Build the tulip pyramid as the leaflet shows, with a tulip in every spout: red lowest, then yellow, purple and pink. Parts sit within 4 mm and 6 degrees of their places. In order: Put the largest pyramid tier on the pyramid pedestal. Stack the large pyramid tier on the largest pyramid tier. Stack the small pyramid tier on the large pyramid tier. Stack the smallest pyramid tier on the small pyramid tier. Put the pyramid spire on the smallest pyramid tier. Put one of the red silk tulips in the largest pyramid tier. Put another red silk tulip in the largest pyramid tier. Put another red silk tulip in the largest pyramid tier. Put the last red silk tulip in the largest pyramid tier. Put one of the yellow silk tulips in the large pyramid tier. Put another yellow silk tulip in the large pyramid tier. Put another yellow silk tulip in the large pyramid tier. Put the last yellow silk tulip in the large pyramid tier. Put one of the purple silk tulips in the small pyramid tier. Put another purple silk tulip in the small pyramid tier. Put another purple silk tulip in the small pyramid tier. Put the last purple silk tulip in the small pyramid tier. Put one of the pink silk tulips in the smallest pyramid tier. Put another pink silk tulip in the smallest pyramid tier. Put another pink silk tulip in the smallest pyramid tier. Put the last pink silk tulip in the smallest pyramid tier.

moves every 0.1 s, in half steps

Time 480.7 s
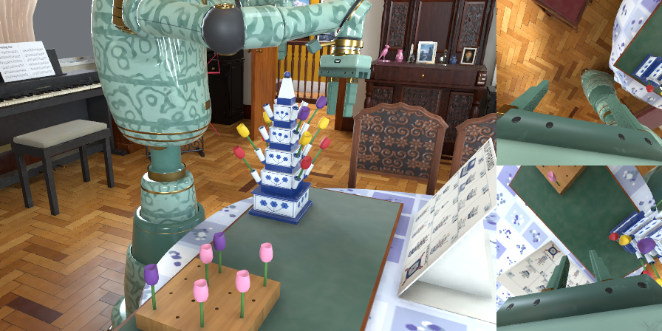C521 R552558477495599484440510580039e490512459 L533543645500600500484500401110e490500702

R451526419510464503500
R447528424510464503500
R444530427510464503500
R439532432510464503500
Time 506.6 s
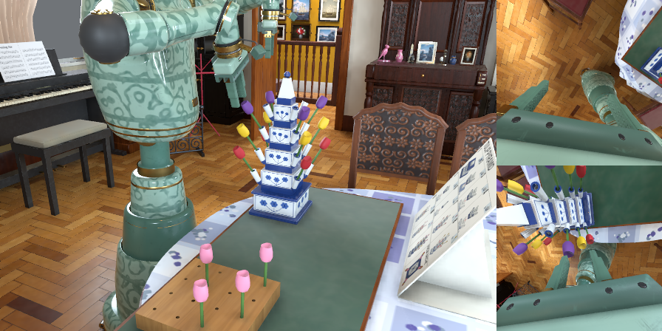C521 R496558513517594531467535412039e436515446 L521543655500600500485500401110e478500711

R475508401494496515500
R473514392491496516500
R476524389491496518500
R482532391492496519500
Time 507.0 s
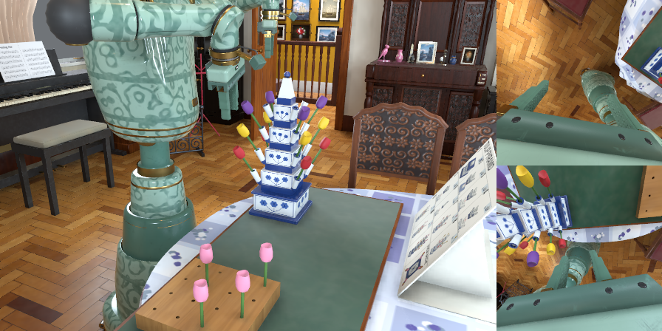C521 R491562490505597526466526410039e424507444 L521543655500600500485500401110e478500711

R486540392492498519500
R487548394491500518500
R487552396491500518500
R488556399491500518500
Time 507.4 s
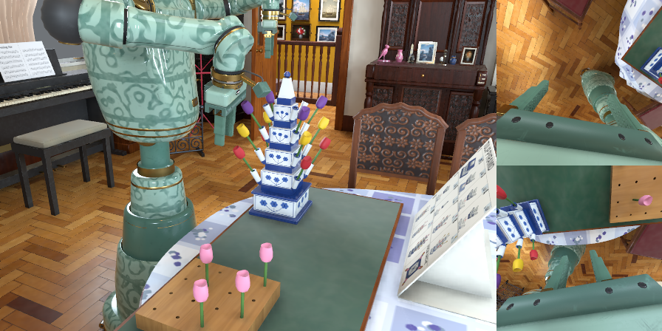C521 R488572468492597521464517408039e422507444 L521543654500600500485500401110e478500711

R488556399492502519500
R486558400493502517500
R483558401493502517500
R481560403493504517500
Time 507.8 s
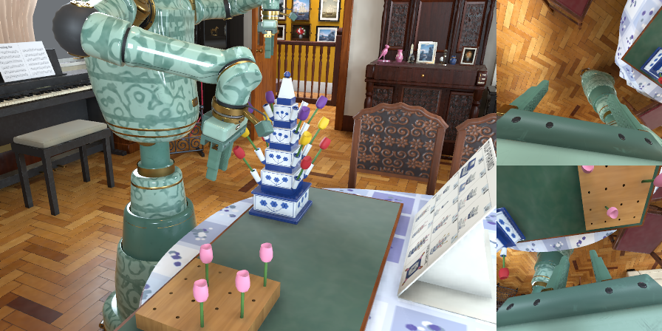C521 R485584446480596518460508409039e426512445 L521543654500600500485500401110e478500711

R481564407493504517500
R484568414494504515500
R485570431494502513500
R489568447495502509500e539538516
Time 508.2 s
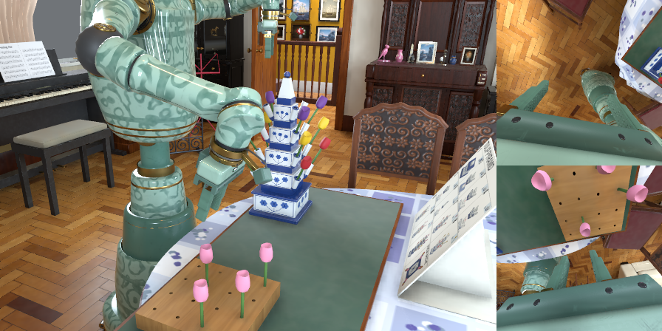C521 R481598430470594516458502409039e434521447 L521543654500600500485500401110e478500711

R493560467
R497548482
R499536496
R501522498
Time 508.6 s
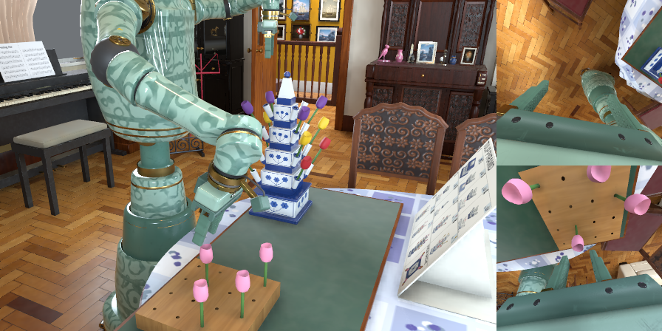C521 R481607426469594515457501410039e439527449 L521543654500600500485500401110e478500711

R502512501
R502506501
hold
hold
hold
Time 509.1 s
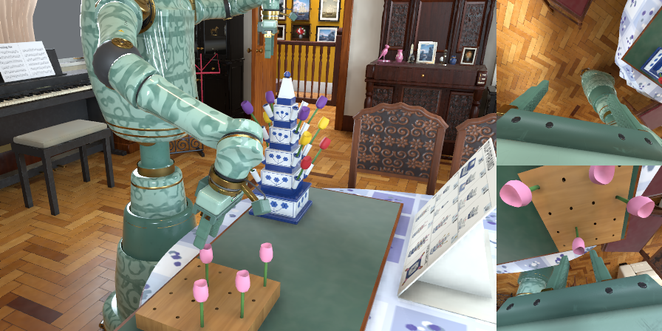C521 R481608426469594515457500410039e439528450 L521543654500600500485500401110e478500711

R496508499
R496520499500502500500
R498536501
R499546502
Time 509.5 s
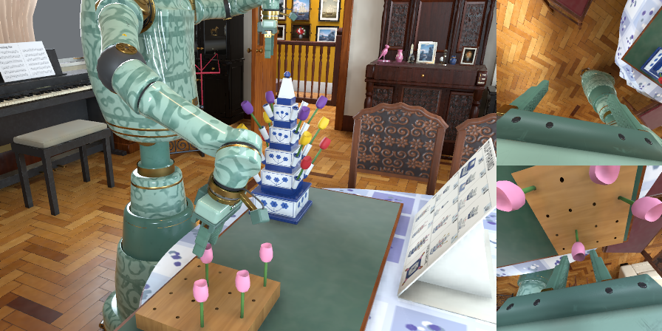C521 R481614426469594515457500410039e441530451 L521543654500600500485500401110e478500711

R498542499
R500528500
R500514500
hold
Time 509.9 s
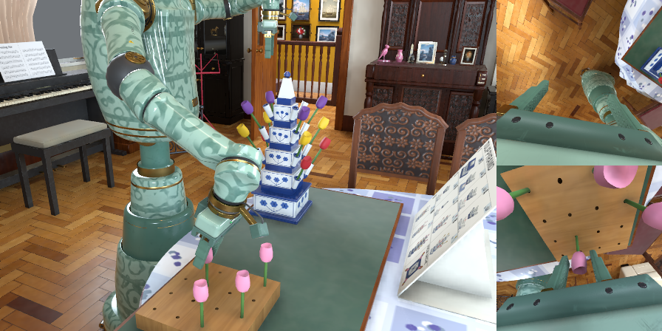C521 R481619426469594515457500410039e444534454 L521543654500600500485500401110e478500711

hold
R500498500500500500481
R500500500
hold
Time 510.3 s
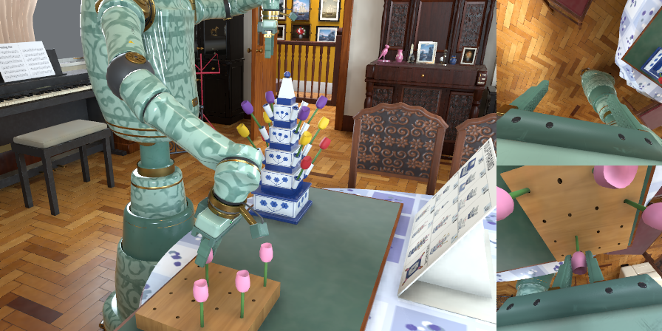C521 R481619426469594515457500410025e444534454 L521543654500600500485500401110e478500711

hold
hold
R499500502501500498495
hold
hold
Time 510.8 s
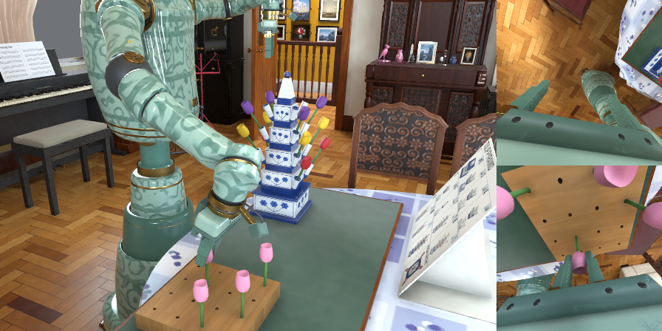C521 R481619426470594515457500410025e443534453 L521543654500600500485500401110e478500711

R500500500500500500500
hold
R500492500
R500478500
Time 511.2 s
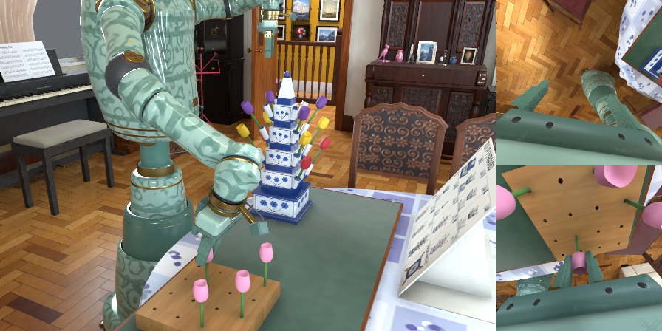C521 R481618426470594515457500410025e443534453 L521543654500600500485500401110e478500711

R498456499
R499436502
R501422511
R503414524502500499500
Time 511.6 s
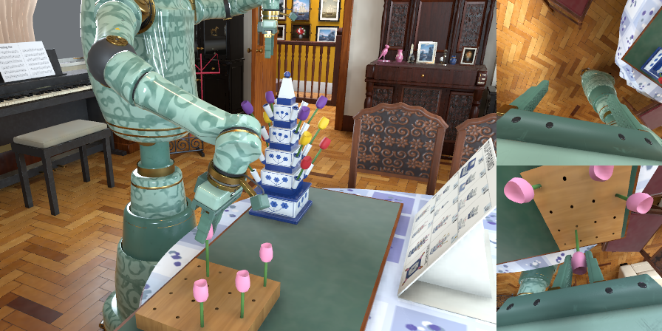C521 R481604427470594514457500410025e437526449 L521543654500600500485500401110e478500711

R507414546504500495500
R512416566505500491500
R516424580506500487500
R518432587509502484500
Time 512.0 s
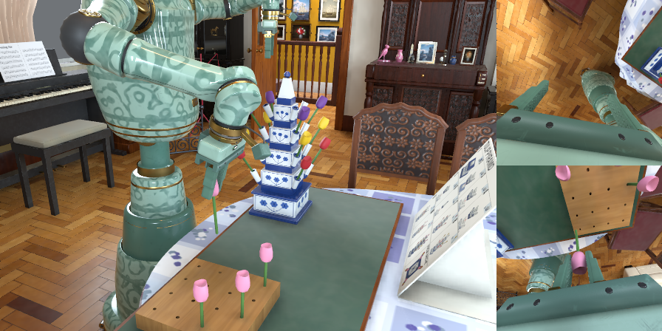C521 R484588442478596516457506410025e428515445 L521543654500600500485500401110e478500711

R519438591509500484500
R520440594507500483500
R520440595507500483500
R520442595509500484500
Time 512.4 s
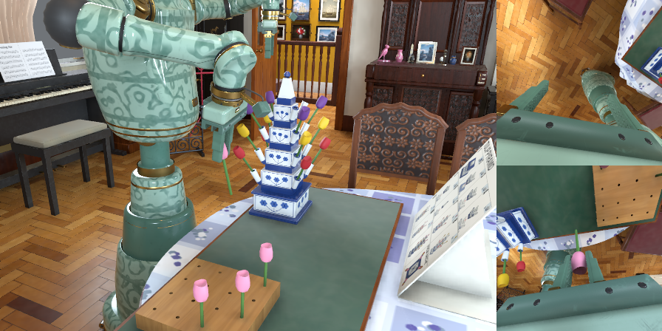C521 R488575461490597521459515410025e422508444 L521543654500600500485500401110e478500711

R520442595509500484500
R520444595507500483500
R520442595507500483500
R520440595509500484500
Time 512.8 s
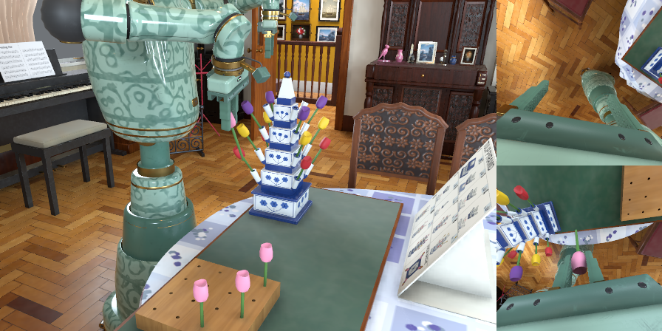C521 R492563481502597525461524411025e422506444 L521543654500600500485500401110e478500711

R519438593508500486500
R517438592506500485500
R515438592506500485500e539512503
R513438589506498485500e545510503
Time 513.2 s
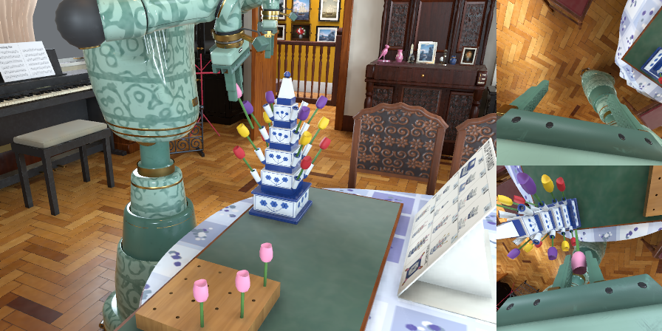C521 R495550501512595529464532412025e427508444 L521543654500600500485500401110e478500711

R512440587506498487500
R512446581505500491500
R511456568504500495500
R510468557
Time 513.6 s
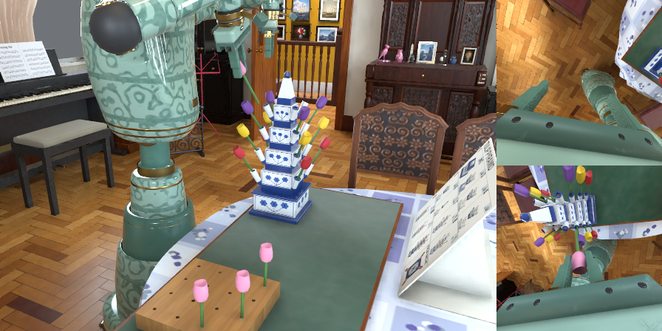C521 R497539516518593531467536413025e441511447 L521543654500600500485500401110e478500711

R510482543
R512496531
R509506517
R506510508
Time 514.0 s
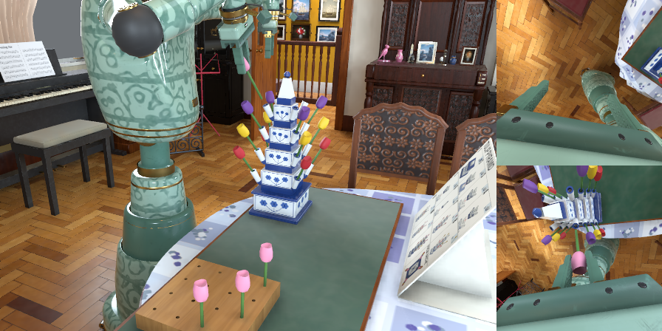C521 R500539522517593532467536413025e450512449 L521543654500600500485500401110e478500711

R504508501
R502504501
hold
R500500500
hold
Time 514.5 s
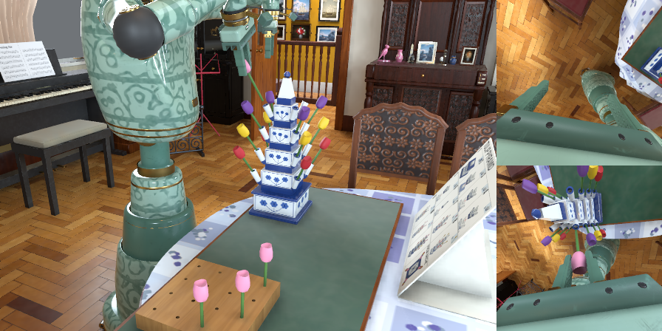C521 R500540522518593532467536413025e450513450 L521543654500600500485500401110e478500711

hold
R502504501
R503510503499502498500
R507516504
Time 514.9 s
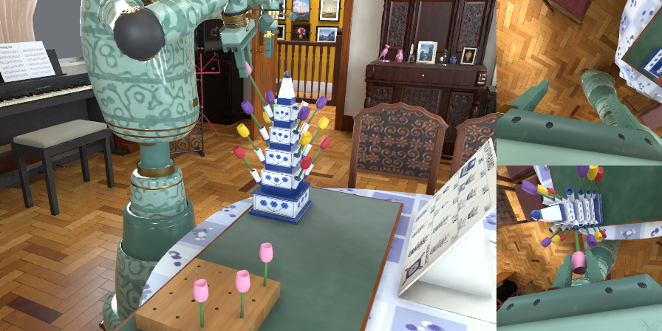C521 R501541523519593531467536413025e450514450 L521543654500600500485500401110e478500711

R509518505
R512522503
R513526504
R513528504
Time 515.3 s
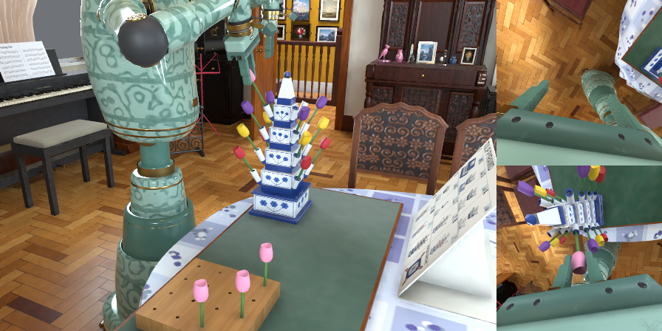C521 R504547524519593531467536413025e452517451 L521543654500600500485500401110e478500711

R513526506
R512520503
R506512502
hold
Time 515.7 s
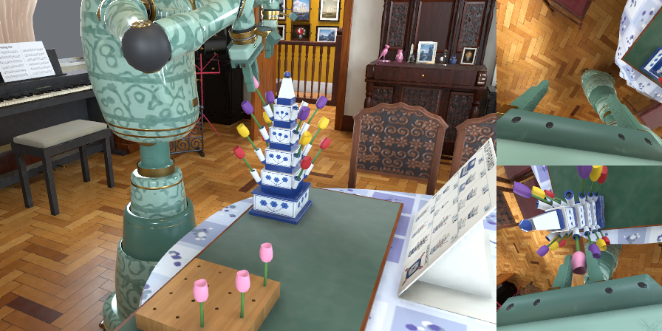C521 R506550524519593531466536413025e453520452 L521543654500600500485500401110e478500711

R499500502
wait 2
R500502500
hold
R500502500
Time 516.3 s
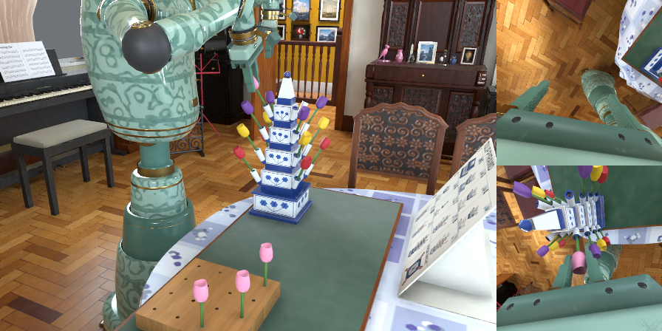C521 R506551524519593531467536413025e453520452 L521543654500600500485500401110e478500711

R502502501500500500514
hold
hold
hold
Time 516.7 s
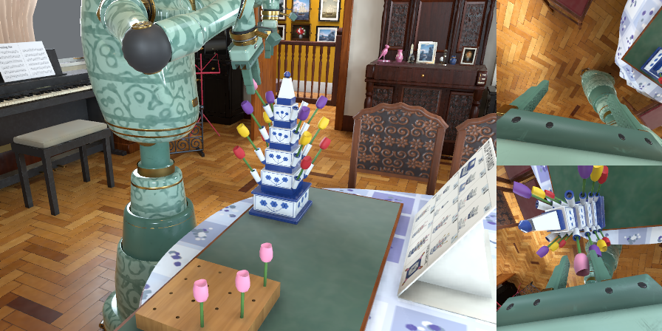C521 R506551525519593531467536413039e453520452 L521543654500600500485500401110e478500711

R498498499
hold
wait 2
R494492498
R487480496
